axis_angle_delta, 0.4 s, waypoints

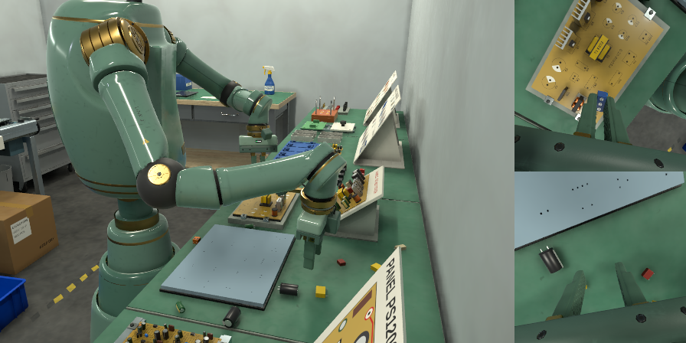R 451 -377 858, -1 16 -99, 45 88 13, 42. L 361 46 888, 0 -16 -99, -100 -2 0, 11. Base. Camera 297 -1138 1306, 5 95 -32, 100 -5 0

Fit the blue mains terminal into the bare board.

right position: 2.1 -5.3 -1.8; rotation: -0.55 -0.11 0.83 16.4
left position: 0.1 3.4 -2.5; rotation: 0.40 -0.07 -0.92 21.9; gripper: 0.7
base: 0.0 0.0 0.0
